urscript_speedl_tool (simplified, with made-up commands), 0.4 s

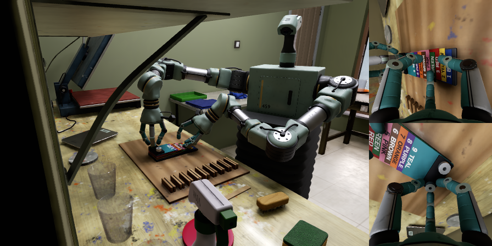R -130 381 876, 0 100 0, -82 0 -57, 28, tips 0 -22 146, 19 11 147, -19 11 147. L -5 399 935, -72 70 2, 46 45 76, 37, tips 0 26 145, 23 -13 146, -23 -14 146. Base. Camera 445, 0 32 95, 100 1 0

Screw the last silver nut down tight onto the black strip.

right: speedl(in_tool([0.001, 0.001, -0.002, 0.00, 0.00, 0.01]), a=5)
right: rq_move(218)
right: set_thumb([0.000, 0.009, 0.003])
right: set_index([-0.009, -0.005, 0.000])
right: set_middle([0.010, -0.006, 0.000])
left: speedl(in_tool([0.000, 0.000, 0.000, 0.00, 0.00, 0.00]), a=5)
left: rq_move(162)
left: set_thumb([0.000, -0.002, 0.003])
left: set_index([0.000, 0.000, 0.000])
left: set_middle([0.001, 0.003, 0.001])
set_base([0.000, 0.000, 0.000])
